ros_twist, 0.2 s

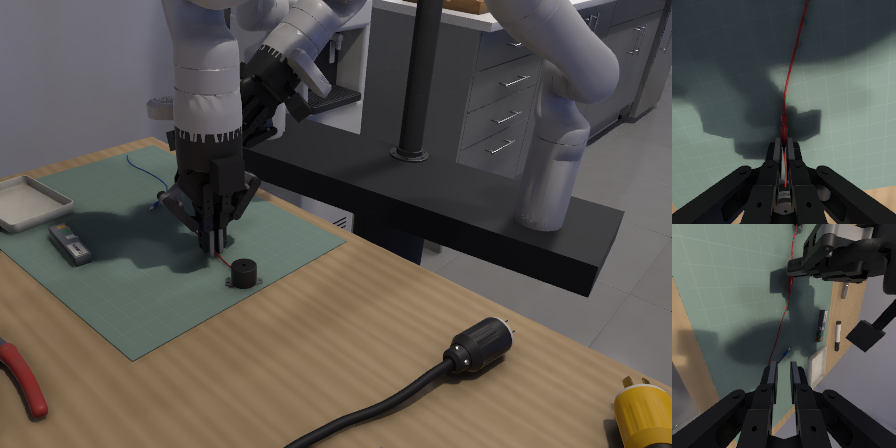R 531 -35 86, 69 -20 -70, 69 -14 71, 14. L 652 59 28, 0 0 -100, -94 35 0, 4. Camera 1126 511 418, -75 -44 -49, -54 84 7

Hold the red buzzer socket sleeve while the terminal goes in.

right_twist: {linear: {x: -0.047, y: -0.060, z: 0.034}, angular: {x: 0.23, y: 0.22, z: 0.16}}
right_gripper: {position: 0.014}
left_twist: {linear: {x: 0.000, y: 0.000, z: 0.002}, angular: {x: 0.00, y: 0.00, z: 0.00}}
left_gripper: {position: 0.018}
